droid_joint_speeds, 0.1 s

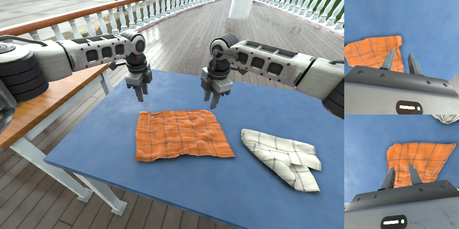R joints 83 23 -85 68 -99 88 112, 558 -126 912, 6 0 -100, -92 -40 -5, 36. L joints 89 17 -98 53 92 -80 -68, 598 139 907, 6 0 -100, 97 -24 6, 36. Torso joints 402. Base. Head 2 45. Camera 121 3 1278, 71 3 -71, 4 -100 0

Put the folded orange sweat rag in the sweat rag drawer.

[-0.02, -0.04, -0.04, 0.33, 0.02, 0.07, -0.13, 0.67, -0.03, 0.07, 0.02, 0.10, -0.06, 0.04, -0.53, 0.67, 0.000, 0.000, 0.000, 0.00, 0.00, 0.00]
